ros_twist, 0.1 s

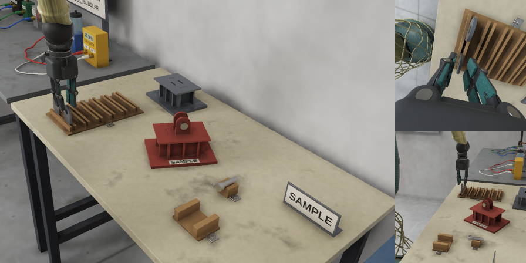R 593 -12 97, 0 0 -100, 92 -39 0, 26. Base. Camera -286 -851 708, 79 34 -51, 44 -90 8

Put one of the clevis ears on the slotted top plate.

twist: {linear: {x: -0.002, y: -0.001, z: -0.066}, angular: {x: 0.00, y: 0.00, z: 0.00}}
gripper: {position: 0.026}
cmd_vel: {linear: {x: 0.000, y: 0.000}, angular: {z: 0.00}}
